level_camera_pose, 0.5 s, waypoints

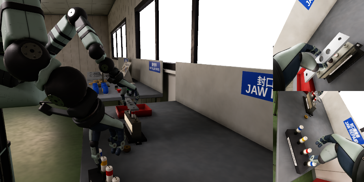R -73 228 437, 1 100 0, 60 -1 80, 42, tips 13 12 105, 20 66 105, 5 66 105, -8 34 56. L -35 223 915, 1 100 2, -98 1 -22, 31, tips 13 -16 105, 20 -60 105, 5 -60 106, -8 -34 49. Base. Camera 1231, 0 18 98, 100 3 0
R482557359501600500560499580042t500500500i500500500m500500500r500500500 L491556479501600502402501478031t500500500i500500500m500500500r500500500 B500500500

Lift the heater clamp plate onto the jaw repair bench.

R482557359501600501560499580042t500499500m500501500r500500499 L469561474499600502402500478016t500481496i500508498m500508497r500499498
